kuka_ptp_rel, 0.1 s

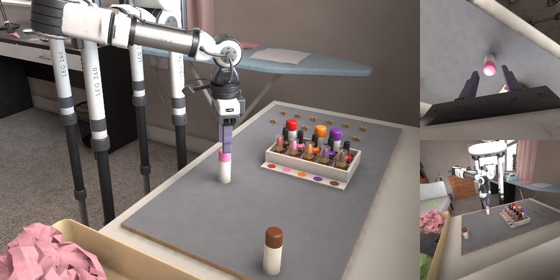R joints 74 102 -96 134 95 -77 0, 585 -47 120, 0 1 -100, -85 53 0, 51. Torso joints 629. Base. Camera 1224 -638 540, -69 59 -43, 65 76 0

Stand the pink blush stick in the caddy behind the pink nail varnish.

PTP_REL {A1 -0.15, A2 -0.45, A3 -0.79, A4 -0.05, A5 -0.85, A6 0.26, A7 0.13}
